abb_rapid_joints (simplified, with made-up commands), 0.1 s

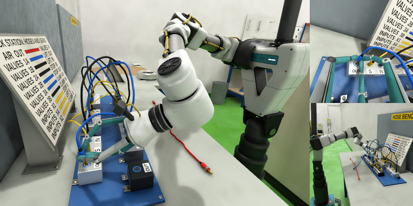R joints 110 -15 -116 64 -121 83 18, 732 136 76, 77 -33 -55, -39 -92 0, 7, tips 0 -17 198, 6 4 197, -5 3 197. Torso joints 279. Base. Camera 682 523 354, -29 -89 -35, -96 29 6
MoveAbsJ [109.5,-14.8,-115.8,63.8,-121.1,83.0,18.1], v10, fine, tool0;
g_MoveTo 6.9;
Set_thumb [0.0,-16.8,198.5];
Set_index [6.2,3.6,196.9];
Set_middle [-4.5,3.1,196.5];
Set_torso [279.5];
Set_base [0.0,0.0,0.0];

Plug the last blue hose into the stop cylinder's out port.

MoveAbsJ [109.5,-15.2,-115.7,64.4,-120.7,83.7,18.4], v60, fine, tool0;
g_MoveTo 9.0;
Set_thumb [0.0,8.2,189.5];
Set_index [3.2,-11.4,192.9];
Set_middle [-3.5,-10.9,193.5];
Set_base [0.0,0.1,0.0];
